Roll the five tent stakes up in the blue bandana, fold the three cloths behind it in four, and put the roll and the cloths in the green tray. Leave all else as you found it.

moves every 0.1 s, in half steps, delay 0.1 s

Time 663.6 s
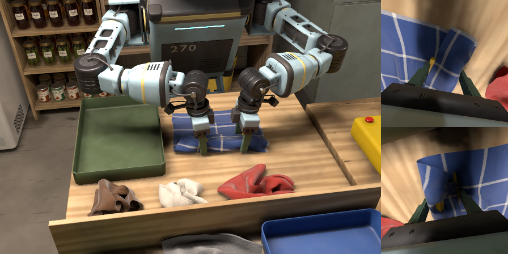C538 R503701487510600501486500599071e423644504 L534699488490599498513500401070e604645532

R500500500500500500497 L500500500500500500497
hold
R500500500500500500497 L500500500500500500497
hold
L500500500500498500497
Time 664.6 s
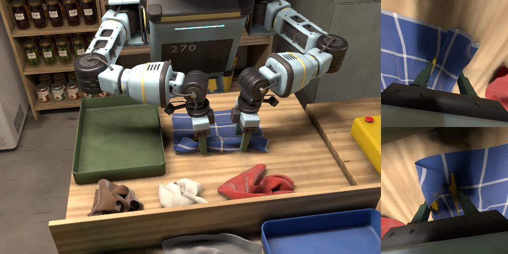C538 R503701487510600501486500599062e423644504 L534699488490599498514500401058e604645532

hold
R500500500500500500497
L500500500500500500497
R500500500500500500497
L500500500500500500497
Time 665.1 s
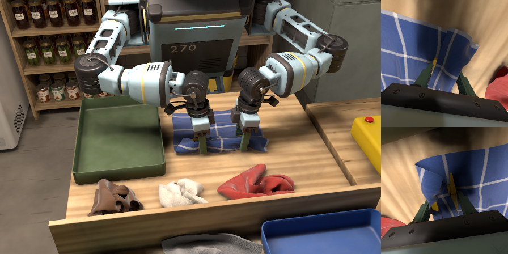C538 R503701487510600501487500599058e423644504 L534699488490599498514500401055e604645532

R502500500500498500497
L500500500500500500497
R500498500500500500497
hold
hold
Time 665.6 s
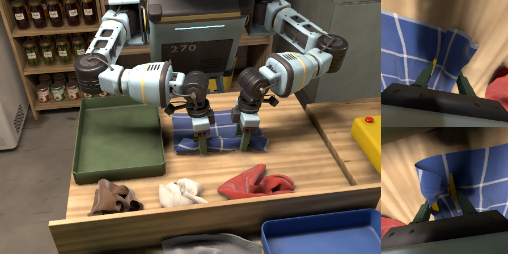C538 R503701487510600501487500599058e423644504 L534699488490599498514500401055e604645532

R500500500500498500497
hold
hold
hold
hold
hold
hold
R500500500500500500497
hold
hold
R502500502500498500497
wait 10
L500500498500500500497
hold
hold
hold
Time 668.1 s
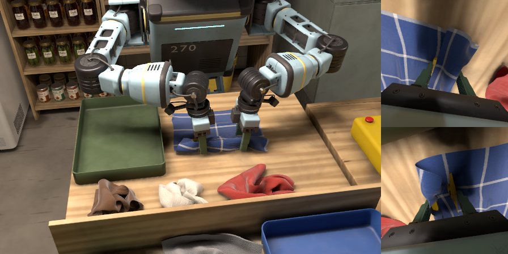C538 R503701487510600501487500599057e423644504 L534699488490599499513500401055e604645532

hold
hold
hold
hold
hold
hold
hold
hold
R500500500
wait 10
R500500498
hold
R500500498500498500497
R500500500500498500497 L500500500500500500497
R500500498500500500497
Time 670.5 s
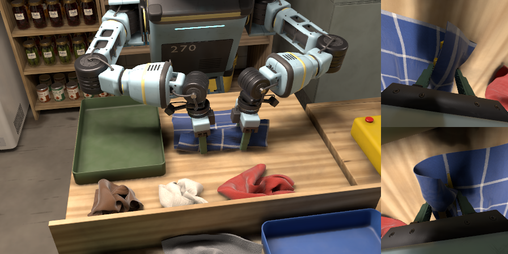C538 R503701486510600501486500599054e424644504 L534699488490599498514500401052e604645532

R500500498500500500497 L500500500500500500497
R500500498500500500497
R500500500500500500497 L500500502500500500497
R500500500500500500497
R500500500500500500497 L500500500500500500497
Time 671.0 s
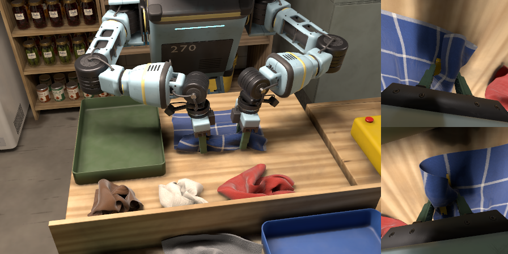C538 R503701486510600501486500599045e424644504 L534699488490599498514500401043e604645532

R500500500500500500497
R500500500500500500497 L500500500500500500497
R500500500500500500497
R500500500500500500497 L500500500500500500497
R500500500500500500497
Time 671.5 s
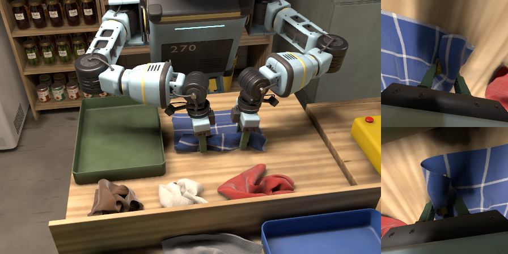C538 R503701486510600501486500599040e424644504 L534699488490599498513500401040e604645532

hold
R500500500500500500497
R500500500500500500497 L500502500500500500497
R500500500500500500497
R500500500500500500497 L500502500500500500497
R500500500500500500497
hold
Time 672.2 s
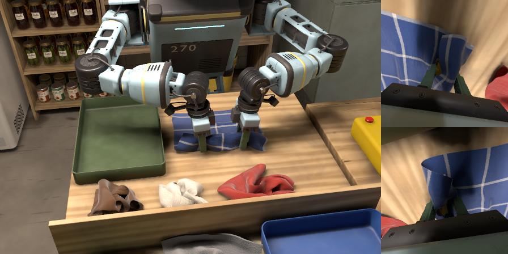C538 R503701486510600501487500599037e424644504 L534699488490599498513499401040e604645532

R500500502500498500497
hold
R500500500500500498525 L500502500500500500522
hold
R500500500 L498500500
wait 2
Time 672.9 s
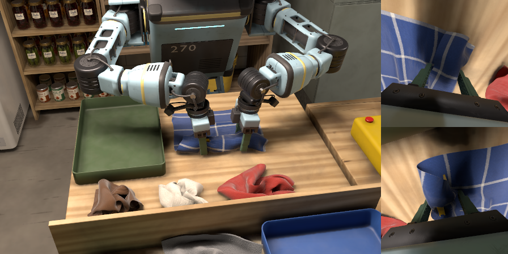C538 R503701486511599501487500599062e423645504 L534699488490599498513500401062e604645532

hold
hold
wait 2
R500474500 L500474500
R500450502 L502450500
R497442504 L502444502
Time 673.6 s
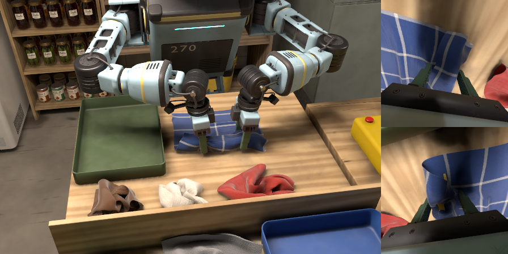C538 R504695486511599501487500599062e423642504 L534693488490599498513499401062e604643532

R495452507500502502496 L503452506502498500495
R490466513501514504500e498474500 L506466517502486498500
R487480520503528505495e492480501 L511480526505472495494
R482490526503534505500 L514490532505466495500
R480496530503534505495 L513496536505466495496
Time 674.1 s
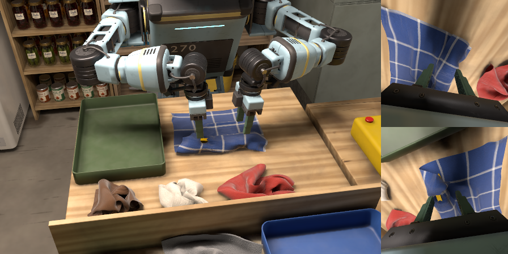C538 R501687490508600501501499600053e422637504 L535685492492600499527501404052e605639532

R482496530503534506500 L513496536505466495500
R482498530503534506496 L513498536505466495495e515488510
R481498532503534506500 L515498538505466495500
R479498531503534505495 L513496538505466497495
R479498531503534505500 L513496538506466497500
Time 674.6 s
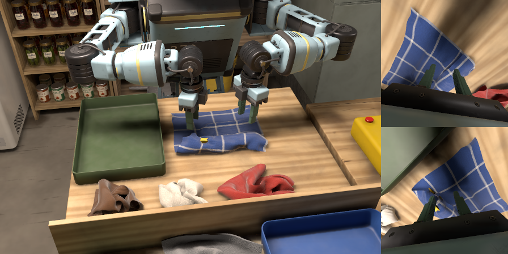C538 R495687499503600503536496593039e417636505 L540684504497600501559503419038e611637536

R479496531503534506495 L513496536507466495496
R482496530503534506500 L513498536505466495500
R482500530503534505500 L513500538505466495500
R482504530502534502500e481494505 L511504538505466497500
R484508530500534502500 L509508536502466498500
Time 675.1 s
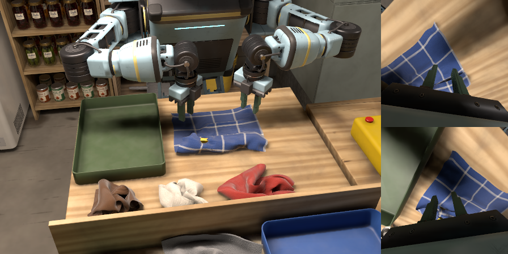C538 R490686507500600505564496577034e413635506 L543684514499600505582503443034e615637539

R484510528500534502500 L507510535500466498500
R484512528502534500500 L507510535500464498500
R484512528500534500500 L508510533502466498500
R484512528500534500500 L507512533502466500500
R486512528500534500500 L507512535500466500500e518498517
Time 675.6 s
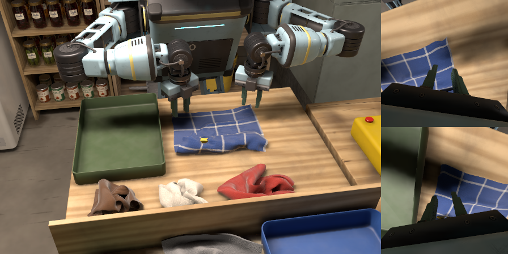C538 R486689515500600505585497553034e409637508 L545687523499600505596503472034e619638543

R486512528500534500500 L507512535500466498500
R484512530500534500500 L507510535500466498500
R484510528500536500500 L507510535502466498500
R484510528500536500500e485500506 L507510535502466498500
R486512526502532500500e485498506 L506510531500468500500
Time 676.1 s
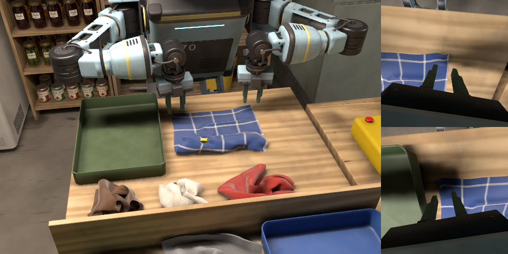C538 R482692522502600505597497525034e405638509 L547690532498600505600501501034e622638546

R492506517502518500500e494500503 L503506519500480500500
R497502506500506500500 L501502506
hold
hold
R501512504 L496512501
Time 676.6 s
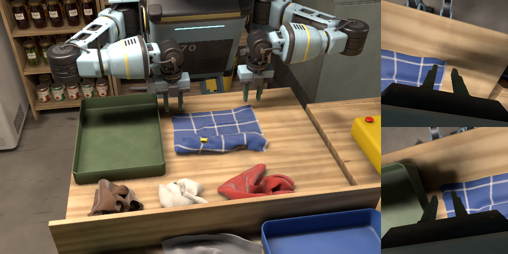C538 R480693525502600506599497514034e403638510 L547691535498600505599501513034e624639548

R501524508 L493524505
R501528510 L493528505
R503524510 L494524503
R503518506 L494520503
R502514502 L496514501
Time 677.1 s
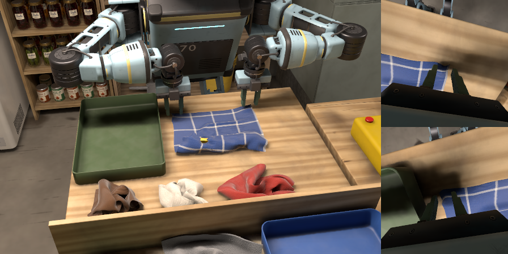C538 R481699528502600506599497514034e404642509 L546697536498600505599501513034e623643547

R500512502 L500510500
R500510502 L500510500
R500508500 L500510500
R500506498 L500508500
R500506500
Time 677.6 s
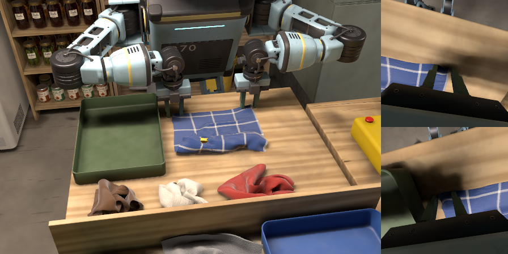C538 R481701528502600506599497514034e404644510 L545700537498600505599501513034e622645547

hold
hold
R500506500500500502496 L500500500500500500495
hold
hold
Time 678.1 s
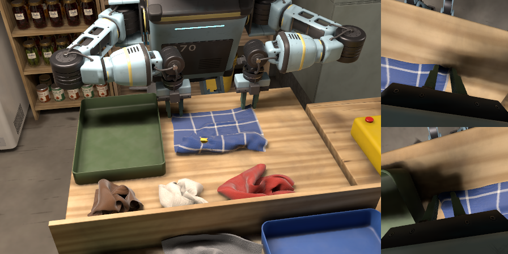C538 R481701528502600505599497514029e405644509 L545700537498600505599501513029e622645547

hold
R500506500502500502495 L498500498500500500495
hold
hold
hold
R500506500500500500496 L498500500500500500496
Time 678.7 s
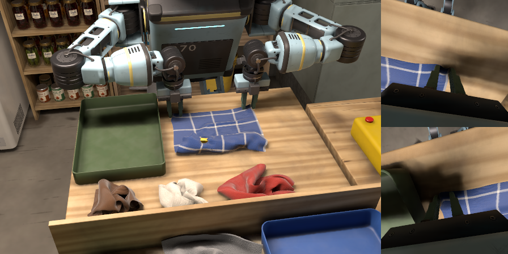C538 R481701528502600506599497514025e405644509 L545700536498600505599501513024e622645547

hold
hold
hold
R500506500502500502495 L500500500500500500496
hold
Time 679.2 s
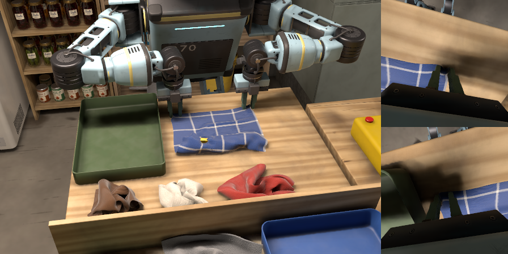C538 R482701528502600506599497514016e405644509 L545700536498600505599501513016e622645546

L498500500
hold
R500506500500500502495 L500500498500500500495
L500500498
hold
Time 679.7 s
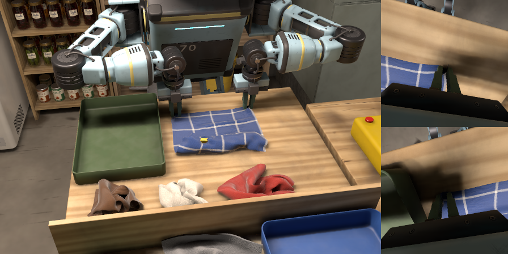C538 R482701528502600505599498514013e405644509 L545700536498600505599501513011e622645546

hold
R500506500502500500494 L498500500500500500496
hold
hold
hold
R502506500500500500500 L500502500500500500495
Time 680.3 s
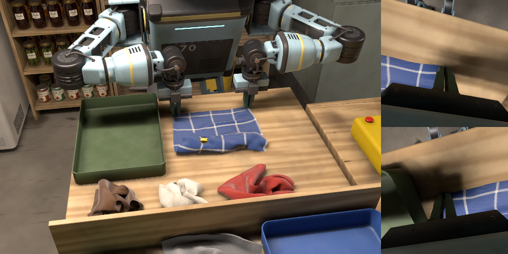C538 R482701528502600506599498514007e406644509 L544700536498600505599501513005e622645546

L498502500
hold
hold
hold
hold
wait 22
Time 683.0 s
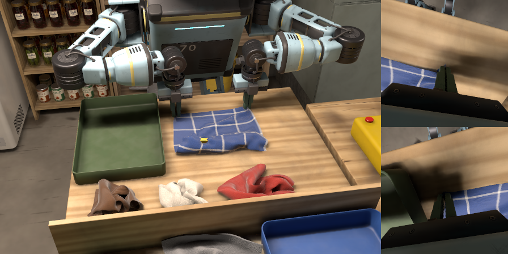C538 R482701528502600505599497514006e406644509 L544700536498600505599501513002e621645546

hold
hold
hold
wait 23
R500502500 L500498498
R500500500 L500494498
